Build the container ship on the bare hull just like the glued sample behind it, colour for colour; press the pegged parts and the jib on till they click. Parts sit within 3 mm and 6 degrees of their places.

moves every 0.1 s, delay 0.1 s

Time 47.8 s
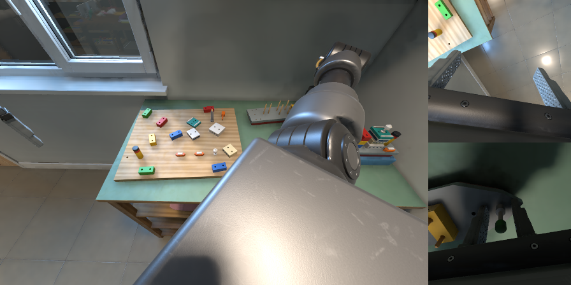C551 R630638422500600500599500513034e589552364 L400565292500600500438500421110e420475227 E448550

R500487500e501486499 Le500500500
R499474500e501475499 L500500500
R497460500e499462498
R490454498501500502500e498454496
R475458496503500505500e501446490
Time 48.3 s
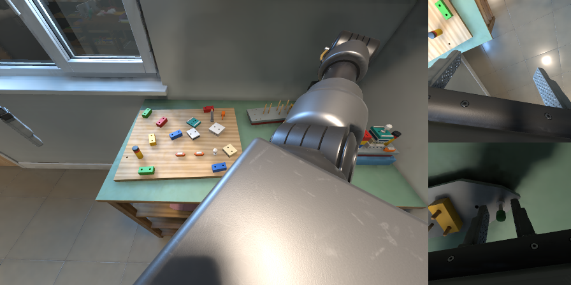C551 R629630422500600500599500513034e589544363 L400565292500600500438500421110e420475227 E448550

R456469494506500511500e505444483
R438479493509500519500
R428484493511500524500
R421489492508500522500
R419494490503499515500
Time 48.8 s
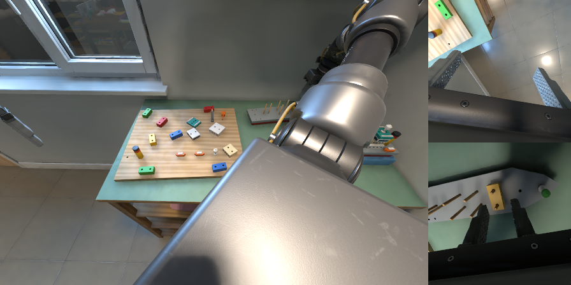C551 R609616420480597511597518514034e594520354 L400565292500600500438500421110e421475227 E448550

R417498490498499509500
R416499490496499505500
R418500489495499503500
R420499488494499501500
R422501487493499497500
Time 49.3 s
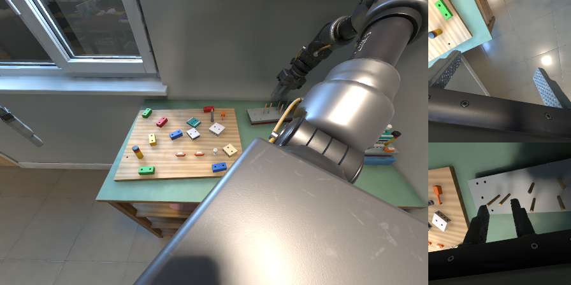C551 R571615416466593510593533514034e592512352 L400565292500600500438500421110e421475227 E448550

R423503487493499492500
R425506488494499485500
R426507489495499480500e424488530
R427507490498499479500e412487527
R430507489499499482500e411491520
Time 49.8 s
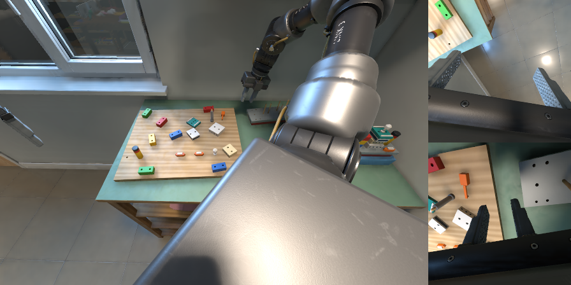C551 R536616410481598500598518512034e570508362 L400565292500600500438500421110e420475227 E448550

R443506490500500488500
R458504492500500494500
R478502496
R491500499
hold
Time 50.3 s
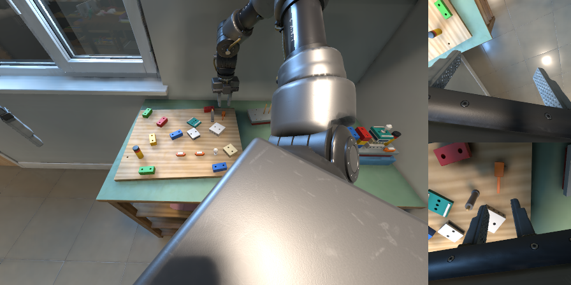C551 R512619407501600500599499513034e541506368 L400565292500600500438500421110e421475227 E448550

hold
hold
hold
hold
R501499501
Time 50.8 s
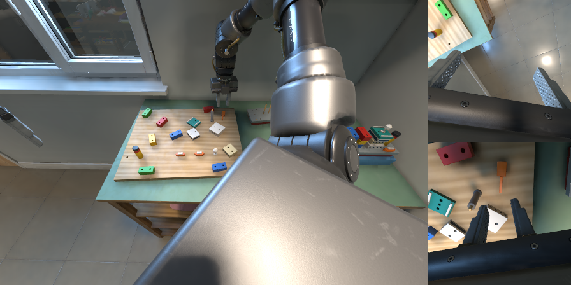C551 R511619407500600500599500513034e541506368 L400565292500600500438500421110e421475227 E448550

hold
hold
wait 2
L500498500
Re498498502 L500494500e500494500
Re497496504 L500489500e500489500
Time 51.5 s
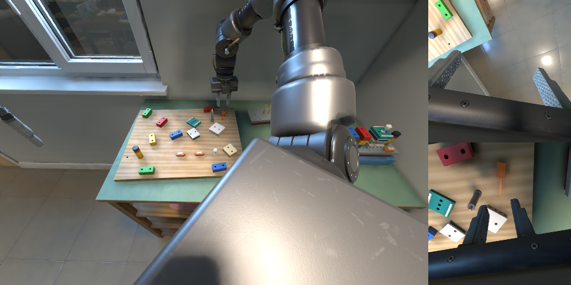C551 R511619407500600500599500513034e541506368 L400565292500600500438500421110e420475227 E448550

Re497494506 L500485499e499484500
R500501499e497495507 L500483499e499482500
Re496494507 L500480499e500479500
Re496493507 L500478500e500478500
Re496493507 L500478500e500478500
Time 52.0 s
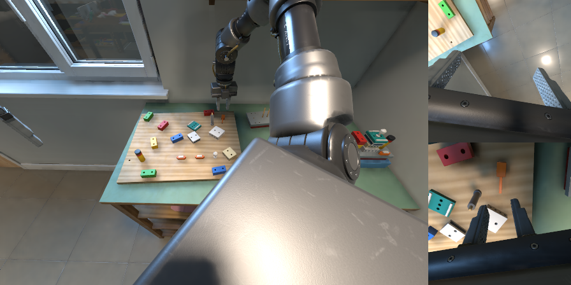C551 R511626407500600500599500513034e540510371 L400565292500600500438500421110e420475227 E448550

Re496494507 L500479500e500479500
Re496494506 L500482500e500481500
R500499500e497495504 L500485500e500485500
Re498496503 L500489500e500489500
L500494499e500494500
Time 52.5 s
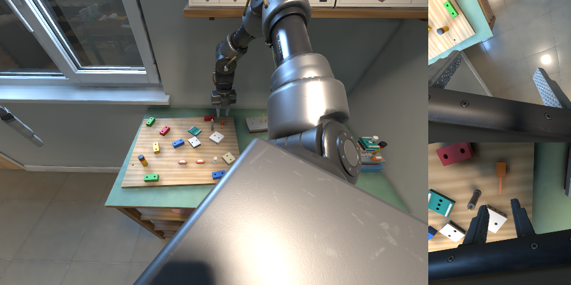C551 R511635407500600500599500513034e538517374 L400565292500600500438500421110e420475227 E448550

L500497499
hold
hold
hold
R488499498
R475498496
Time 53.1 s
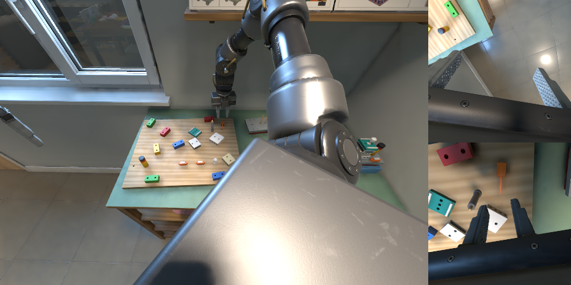C551 R511637407500600500599500513034e537518374 L400565292500600500438500421110e420475227 E448550

R465499494
R465500494
R477501496
R490500499
hold
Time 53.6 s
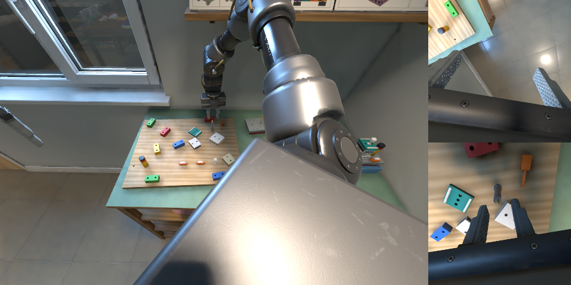C551 R499637405500600500599500513034e528519374 L400565292500600500438500421110e421475227 E448550

R501499500500500500500
hold
R505499497499503504500
R513498492496508512500
R528496485494517518500
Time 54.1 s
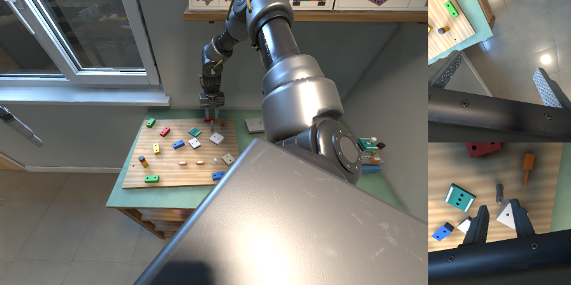C551 R498637405499600499599501512034e529519374 L400565292500600500438500421110e421475227 E448550

R542494477493524521500
R548496471492528519500e600507482
R545498467492528516500e583504476
R538498465492527513500e563499474
R529501457491527510500e551498475
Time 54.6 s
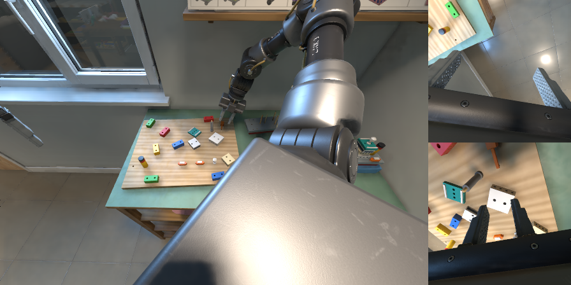C551 R513635396471596495594527480034e568521369 L399565292500600500438500421110e420475227 E448550

R521506450489528507500e536497480
R504513445486528503500
R486516447483528500500
R471517457483525496500
R466515468485521493500e507550510
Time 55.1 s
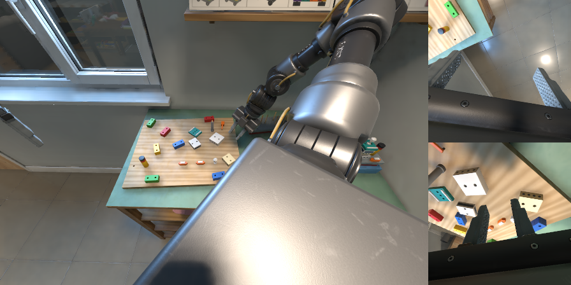C550 R522638372458590495568528433034e584523362 L400565292500600500438500421110e420475227 E448550

R466514475487519491500e514578506
R471511480490517492500e515603498
R477508486493515492500e504612494
R480507489495512492500e485598496
R478507489495511491500
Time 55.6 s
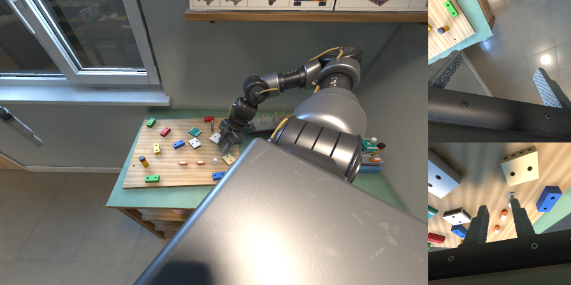C551 R508644360466593489545506411034e590560363 L400565292500600500438500421110e421475227 E448550

R476508489496511490500e458554508
R474508489497512490500e452528515
R474508490499513489500e449504522
R475508490500514489500e447490524 L500500499
R477508491500514489500e446486522 L501499500
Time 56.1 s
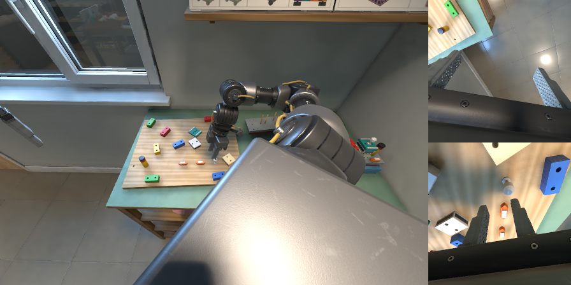C551 R497648355477597489527495404034e572582368 L400565292500600500438500421110e421475227 E448550

R478508491502514488500e442481521
R479507493505513487500e434476519 L500500500
R481505495508512486500e428470516
R487503498506508489500e446477509
R495501499504504494500e471487504
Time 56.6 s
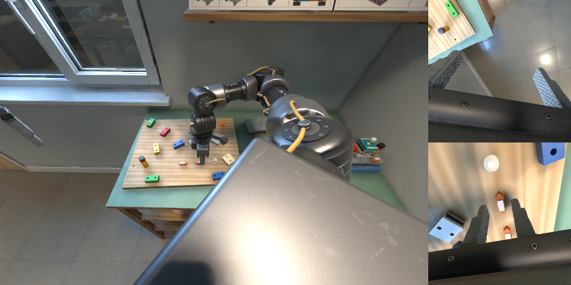C551 R486652352495600497505498400034e543573377 L400565292500600500438500421110e420475227 E448550

hold
hold
R501500500
R500504500
R499512500499498500500e498501499
